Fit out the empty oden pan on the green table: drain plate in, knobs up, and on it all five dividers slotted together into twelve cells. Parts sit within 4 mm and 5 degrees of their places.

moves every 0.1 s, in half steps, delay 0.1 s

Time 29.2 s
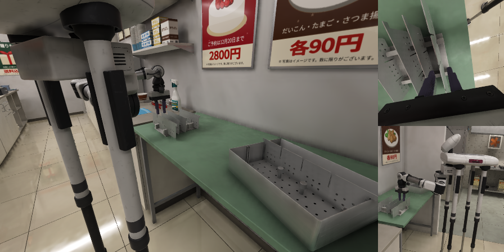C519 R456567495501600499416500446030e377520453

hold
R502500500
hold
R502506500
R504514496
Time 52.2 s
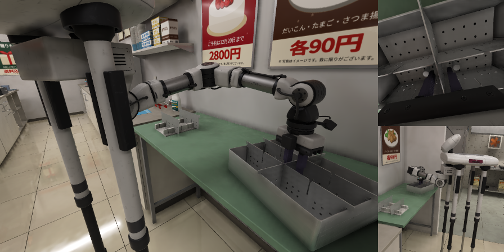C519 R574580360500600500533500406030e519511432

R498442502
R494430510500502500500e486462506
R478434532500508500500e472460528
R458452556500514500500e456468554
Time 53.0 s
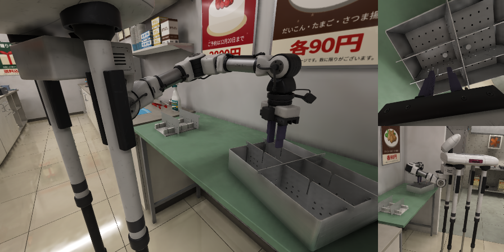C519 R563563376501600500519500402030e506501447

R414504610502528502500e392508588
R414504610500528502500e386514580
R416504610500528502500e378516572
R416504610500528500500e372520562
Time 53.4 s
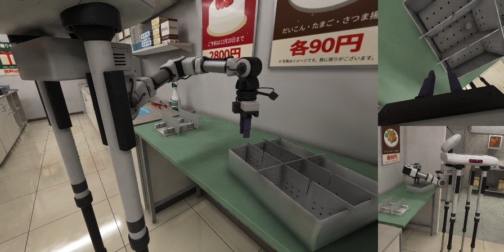C519 R546564398501600500500500400030e484503465

R414506610502528500500e366524552
R414504612502528502500e362526542
R414504610500528502500e358530530
R414502610500528502500e358530518
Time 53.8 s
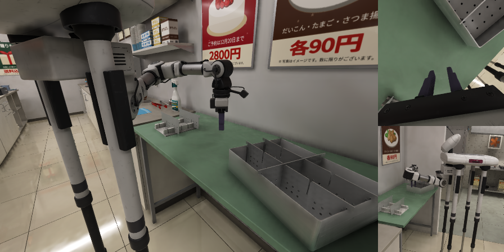C519 R529565420501600500480500402030e457507476

R414504610500528502500e360532506
R414504610502528502500e366530494
R416504610502528502500e372536486
R414502610502528502500e382532476
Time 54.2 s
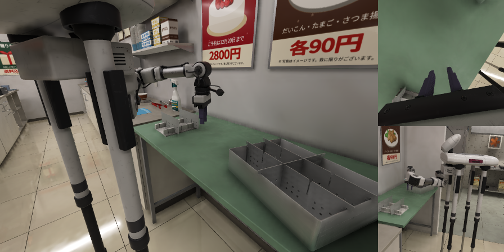C519 R512565442501600499461499408030e428514478

R414502610500526502500e388532470
R414502610500526500500e400528464
R416504610500528500500e410522462
R416504610502528502500e420490458
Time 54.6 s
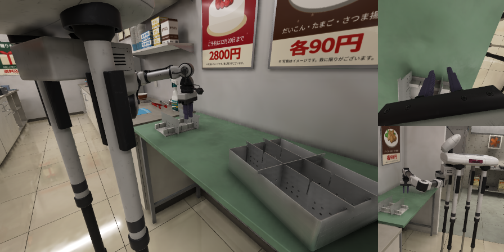C519 R495566464501600499444499417030e405521472

R414502610502528502500e430482458
R414500608502528502500e444492464
R416502608500528500500e456514472
R420504606500528500500e470514480
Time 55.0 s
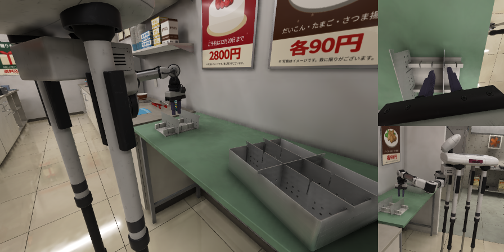C519 R478566487500600499429499429030e391520464

R428504594500524500500e480510486
R440502576502520502500e486506490
R458502552502514502500e492504494
R476500532502508500500e498500498
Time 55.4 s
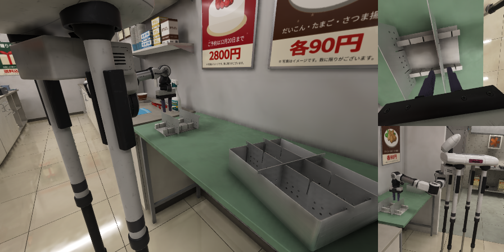C519 R463567506500600499418499442030e386523461

R490500516500504500500
hold
hold
hold
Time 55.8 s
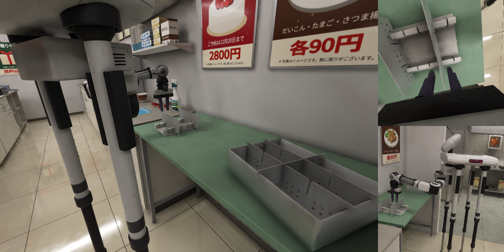C519 R460567510500600499416499446030e385523461

R506510490
R514520478
R524534464
R528542456
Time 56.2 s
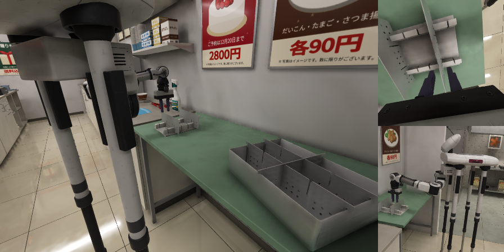C519 R461569508500600499416499446030e385524461

R528546456
R522542464e500518502
R514534478e500510500
R506526490
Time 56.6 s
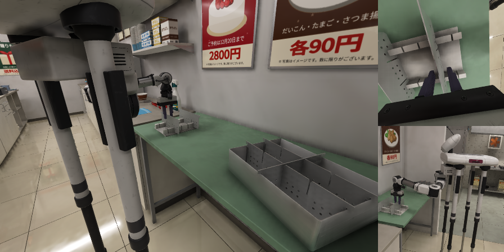C519 R466577500500600499416499446030e385528461

R502516498
hold
hold
R500498500500500500470
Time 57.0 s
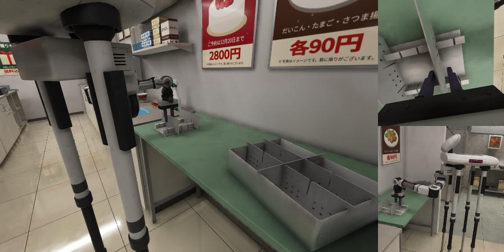C519 R467581499500600499416499446030e385530461

hold
hold
hold
hold
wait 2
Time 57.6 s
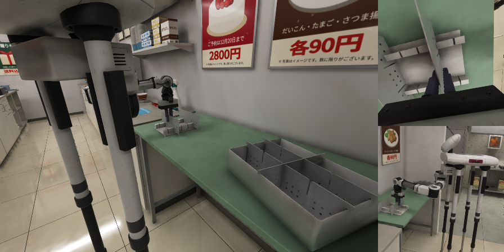C519 R467581499500600499416499446005e385530461

hold
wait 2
R500486500
R500468500
R500446500
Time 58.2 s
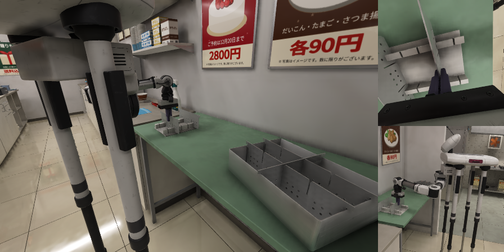C519 R467579499500600499416499446002e385529461

R500428500
R500408500e506428498
R502398498e508406494
R510406488500496500500e510420494
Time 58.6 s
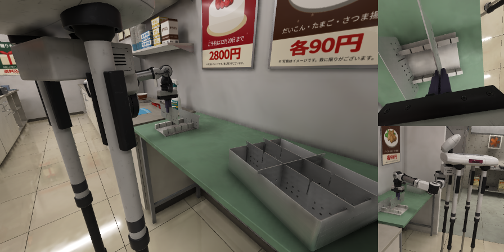C519 R467564499500600499416499446002e386522461

R522428472500494500500e514450500
R544458444500486500500e516466504
R564476416500480500500e526468510
R576490396500476500500e536470516
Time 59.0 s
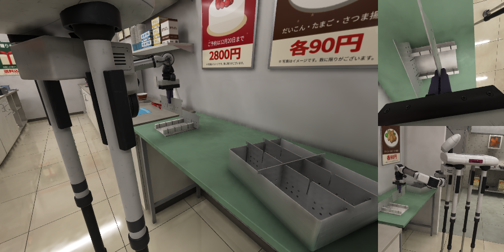C519 R473552491500600499420499440002e388509461

R580496392500474500500e544468520
R582500390500474498500e554466522
R582500388500474498500e568478530
R582500388500474500500e580476532
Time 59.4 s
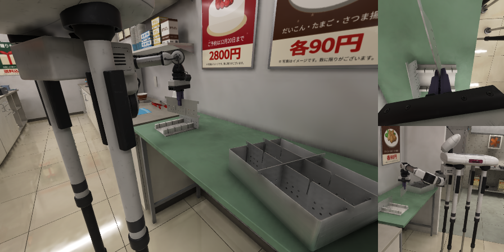C519 R489551469500600500432500426002e397502464

R584500388498474500500e590464528
R584500388498472498500e602472528
R582500388498472498500e616502536
R582500388500474498500e628502530
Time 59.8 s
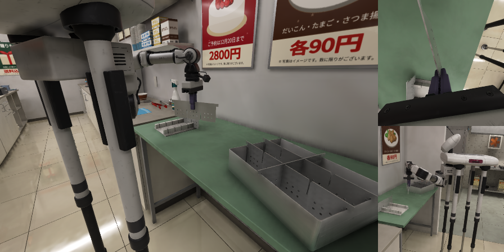C519 R505551446500600500448500415002e415496470

R584500390500474500500e640504522
R584500388500474500500e642496508
R582500388498474498500e648510498
R582498390500474498500e646500482
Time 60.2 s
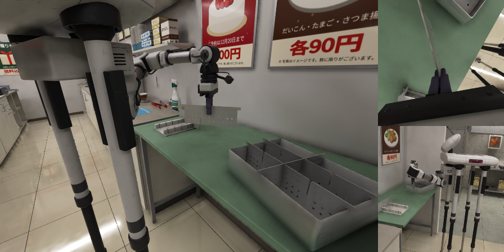C519 R521551424500600500465500406002e443497474

R582498390498472498500e648514472
R582498388498472500500e642506458
R582500388498474500500e636500444
R582498390500474498500e632510436
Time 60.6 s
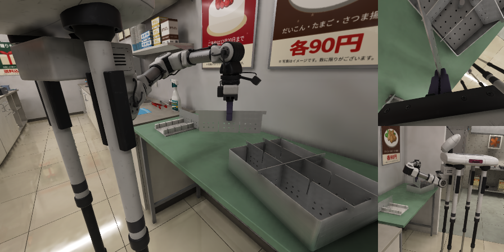C519 R538551401499600499483499401002e472498469

R582498390500474498500
R582500390500474500500
R582498390500474500500
R582498388500472498500e590490398
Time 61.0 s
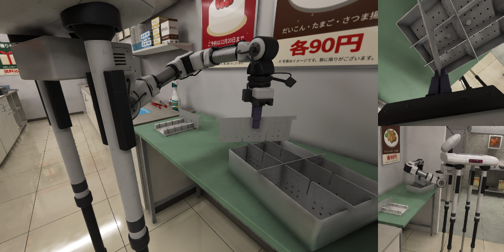C519 R554552379499600500501500400002e498499454

R582498390500472498500e580492394
R582498390498474498500e572498390
R580498394498474498500e564504388
R570498406500478498500e550506396
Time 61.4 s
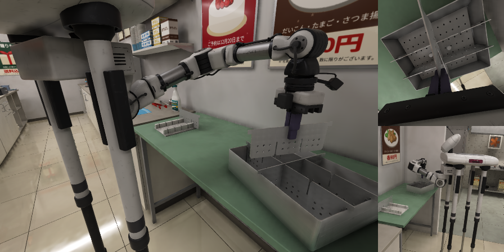C519 R570552356499600500520500402002e515498432

R558498424500482498500e538508410
R542500448500486498500e524508436
R528500470e514504460
R514498488500496500500
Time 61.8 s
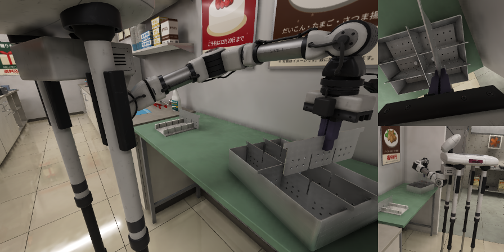C519 R580552342500600501532501405002e523499413

hold
hold
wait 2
R500512500
R500526500
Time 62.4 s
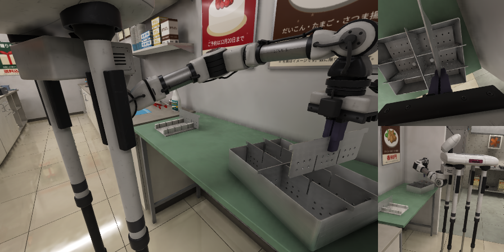C519 R581552341500600500533501406002e524500411

R500534500
R500532500
R500530500
R500528500
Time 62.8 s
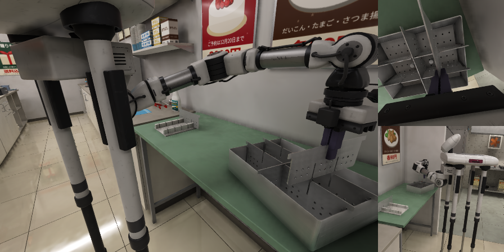C519 R581558341500600500533501406002e525503412

R500532500e502510502
R500538498e502512502
R498548500e504522506
R500556500e504524506
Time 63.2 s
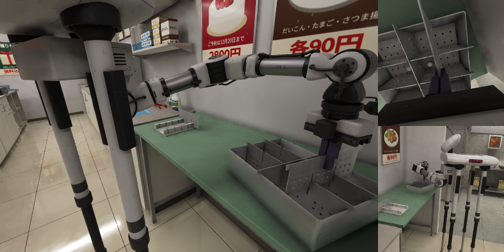C519 R581565341500600501533501406002e526506412

R500558500
R500552498
R498538498
R498524498
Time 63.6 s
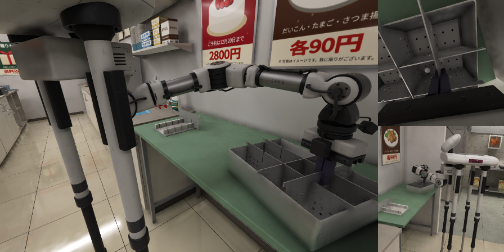C519 R581577341500600501533501406002e527511413

R500510500
hold
hold
R500502500500500500528
hold
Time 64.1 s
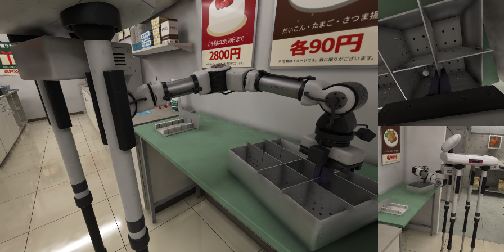C519 R581580341500600500533501406002e527513413

hold
hold
hold
hold
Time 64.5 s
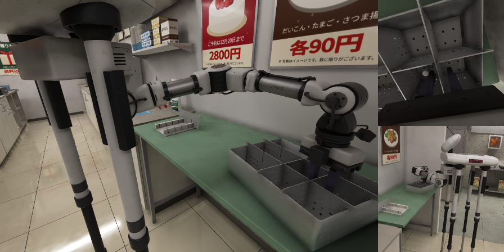C519 R581580341500600500533501406030e527513413

hold
hold
R500484500
R500468500
R500444502e494468498
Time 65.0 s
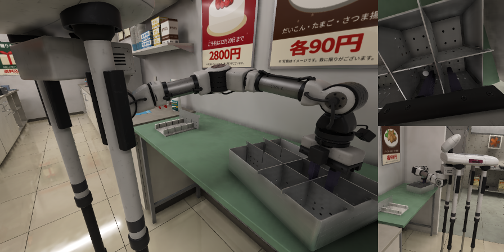C519 R581579341500600500533501406030e527513413

R496430508500502500500e490460504
R484432530500506500500e482464530
R470450558500512500500e472470560
R458474590500518500500e458478590
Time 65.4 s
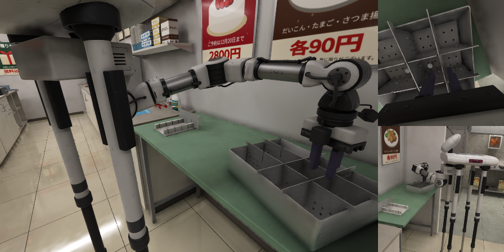C519 R580567343500600500531500405030e525506415

R448490610500522500500e446486608
R440500620500524500500e436494614
R440502622500524500500e428496610
R440504620502524502500e422500602
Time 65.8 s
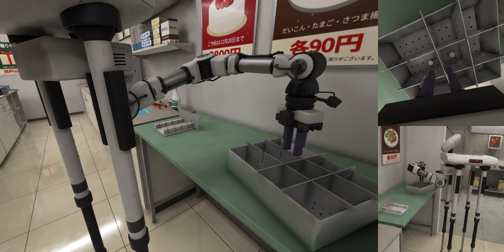C519 R570564363501600500518500402030e515503436

R440504620502526502500e416504596
R438504620500526502500e408508592
R440502622500524502500e402510586
R440504622500524502500e398512576
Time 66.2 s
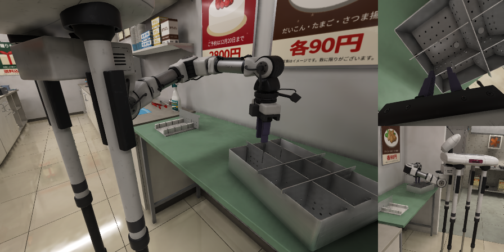C519 R558564387501600500500500400030e498503456

R440504622502524500500e392514568
R438504620502524500500e388516560
R438502620500524502500e386518552
R440502620500524502500e388520542
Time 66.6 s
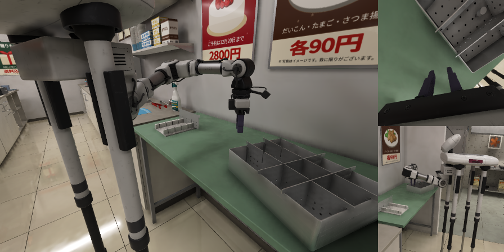C519 R546565412501600500483500401030e476506470

R440504620502524502500e388520534
R440504620502524500500e392520524
R438502620500524500500e394520516
R438502620500524502500e398522510
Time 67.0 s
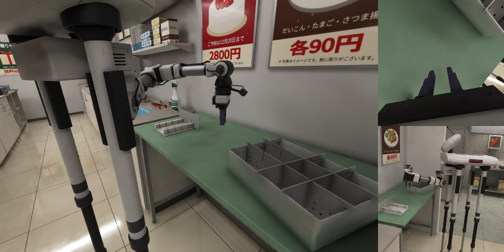C519 R534565436500600500467500406030e453510478

R440504620502526502500e406522504
R440502620502526500500e414518498
R440502620500524500500e420516494
R438502620500524500500e428518492
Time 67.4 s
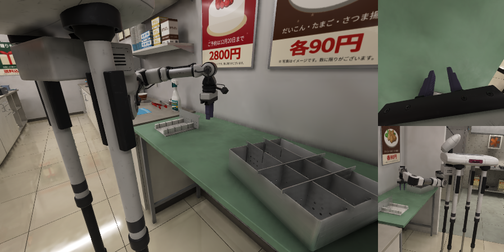C519 R522566461500600500450500413030e433515479

R438504620502524502500e438514490
R440502618502524502500e446510490
R440502618502524500500e456510490
R440502618500524500500e464514492
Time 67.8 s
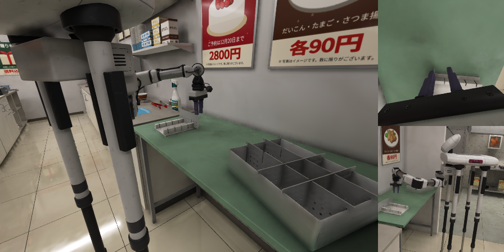C519 R510566485500600499437499423030e420518477

R438504618500524500500e476508494
R440502618500526502500
R442502614502524500500
R450502600502520500500
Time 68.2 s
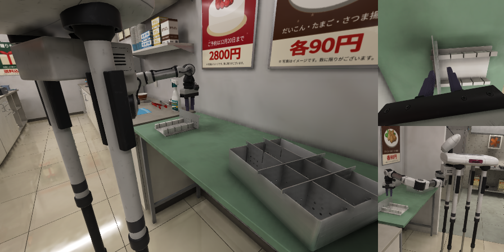C519 R498567509500600499424499435030e414520476

R458502584502516500500e502498500
R472500558502512500500
R484500536502508500500
R494500516
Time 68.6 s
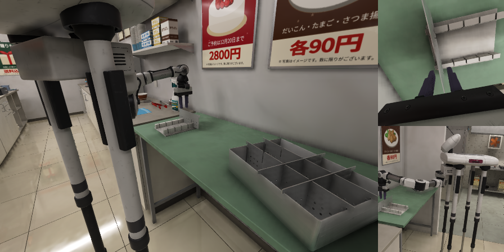C519 R489567527500600499417500444030e414520476

hold
hold
hold
R508508490
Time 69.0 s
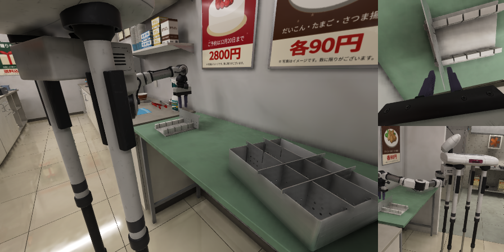C519 R488567529500600500416500445030e415521476

R516520478
R524534464
R528542456
R528546456
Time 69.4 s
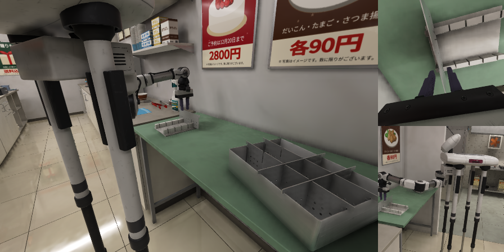C519 R491572523500600500416500445030e414523476

R524542464e502518502
R516534478e500510504
R508526490
hold
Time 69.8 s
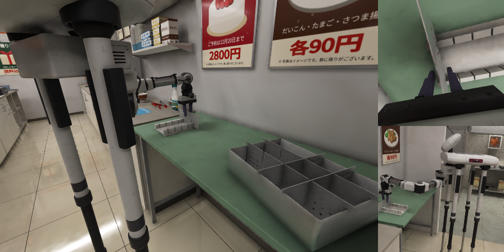C519 R495580517500600500416500445030e414526476

R500504500
hold
R500500500500502500470
hold
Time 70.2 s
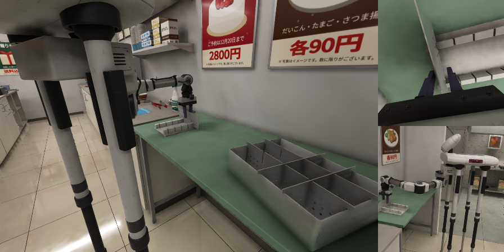C519 R495581517500600500416500445030e414528476

hold
hold
hold
hold
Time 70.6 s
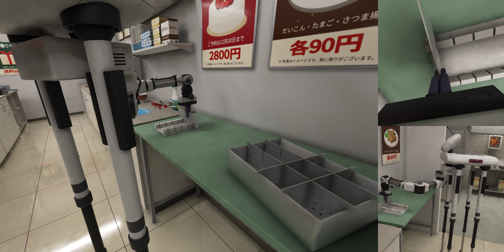C519 R495581517500600500416500446002e414528476

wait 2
R500484500
R500466500
R500442500
R500428500
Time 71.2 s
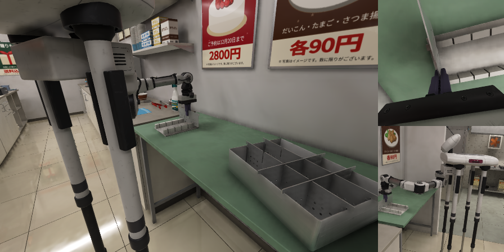C519 R495577517500600499416500446002e414526476

R502406500e508448498
R502396496e512442498
R508406484500496500500e510448496
R518430466500490500500e506446492
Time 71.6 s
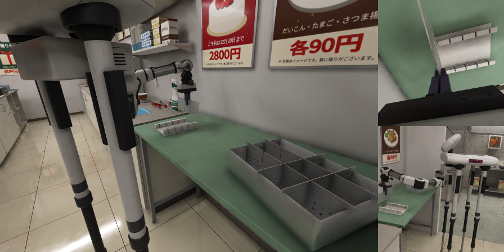C519 R496558517500600500416500446002e416517476

R538460434500482500500e506444490
R554478404500474500500e514456494
R562492384500468500500e520472498
R564496380500466500500e528480502
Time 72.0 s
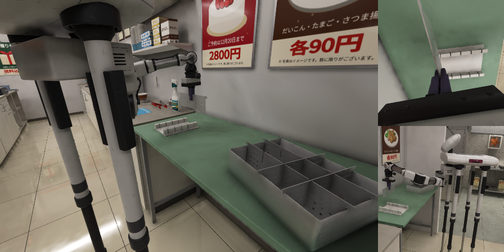C519 R504551502500600500425500434002e418507475

R566500378500466500500e538474502
R568500376498466500500e548476504
R566500376498466500500e560490508
R568500376498466498500e568490506
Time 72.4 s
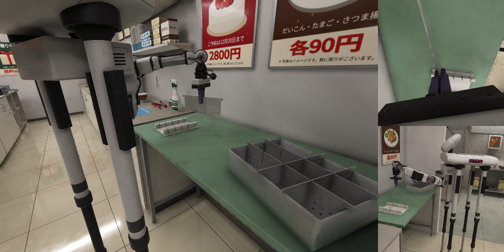C519 R517551477500600500443500418002e425502475

R568500376500466498500e576484502
R566498376500466500500e584470494
R566498376500466500500e590470490
R566500376498466500500e598484488
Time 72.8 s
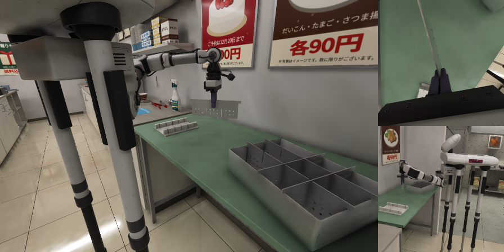C519 R530551452499600501464500407002e440499475

R568500376498466498500e608512492
R566500378498468500500e616516484
R566498378500468500500e614498470
R566498378500466500500e616498460
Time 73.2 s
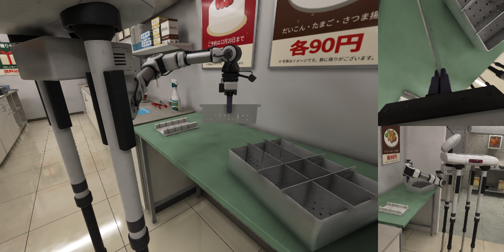C519 R543552427499600500487500401002e461498473

R566498376500466498500e616508454
R566500376498466498500e612506444
R564500378498466500500e604492432
R562498382498466500500e596484424
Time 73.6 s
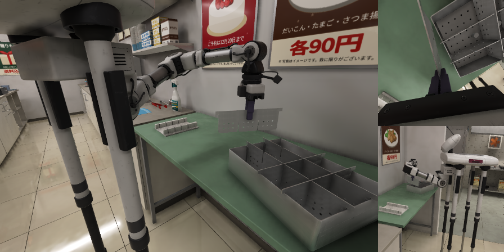C519 R556552402499600500511500401002e485499463

R556496396500472498500e584498430
R546498414500476498500e572520442
R532498442500484500500e550524460
R520500464498490500500e530512474
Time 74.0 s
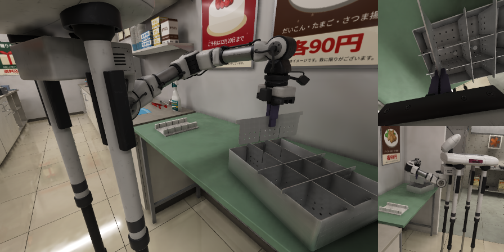C519 R566552382499600500530500405002e503499449

R510498484
R502498494500498498500
hold
R500498500500500500500
